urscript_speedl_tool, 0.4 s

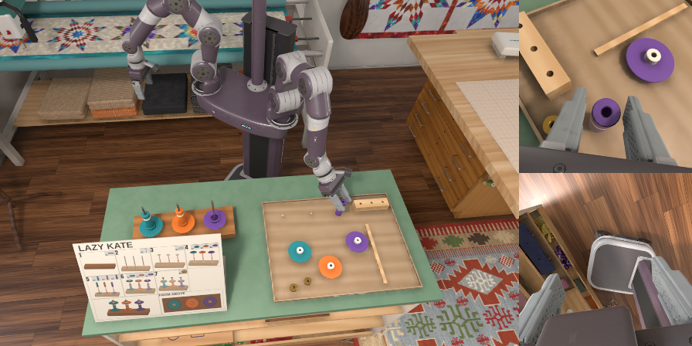R -479 990 1184, 0 100 0, 13 0 99, 94. L 345 1085 666, 56 71 -43, -60 0 -80, 40. Base. Camera 2021, 2 80 59, 100 -2 0

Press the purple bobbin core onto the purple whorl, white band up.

speedl(in_tool([0.000, 0.000, 0.000, 0.00, 0.00, 0.00]), a=5) # right
rq_move(0) # right
speedl(in_tool([0.000, 0.000, -0.002, 0.00, 0.01, -0.01]), a=5) # left
rq_move(255) # left
set_base([0.000, 0.000, 0.000])
